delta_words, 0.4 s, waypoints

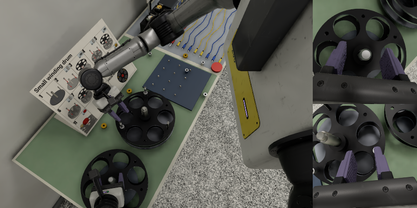R -142 717 335, 51 75 -42, -63 0 -78, 34. L -163 753 95, -11 71 69, 99 0 16, 65. Base. Camera 880, -1 89 46, 100 1 0

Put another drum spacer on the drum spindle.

R right 85 up 35 away 74 tipaway 0 L right 1 down 1 away 4 tipaway 0 B500500499
